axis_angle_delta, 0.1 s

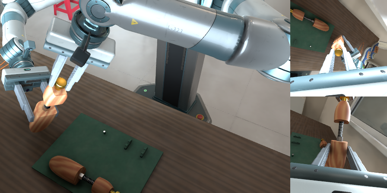R 685 -38 186, 41 89 -19, 87 -32 38, 57. L 647 40 324, 20 -48 -85, 57 -65 50, 27. Base. Camera 893 441 748, -56 -37 -74, -56 83 1

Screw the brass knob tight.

right position: 0.0 0.0 0.1; rotation: 0.78 0.52 -0.35 0.4; gripper: 4.7
left position: 0.0 0.0 0.0; rotation: 0.23 -0.49 -0.84 35.6; gripper: 0.0
base: 0.0 0.0 0.0
